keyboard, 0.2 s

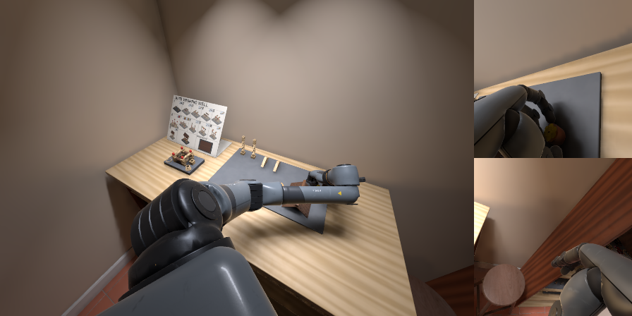R 562 260 -78, 0 100 0, 87 0 50, 96, tips 17 -13 122, 29 106 123, 6 107 125, -18 107 121. L 374 585 494, 0 100 0, 16 0 -99, 18, tips 17 -22 108, 26 -70 109, 6 -44 75, -13 -40 67. Base. Head 60 39. Camera 1399, 0 63 78, 100 0 0

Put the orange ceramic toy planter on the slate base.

L> x4 index 0 2 0
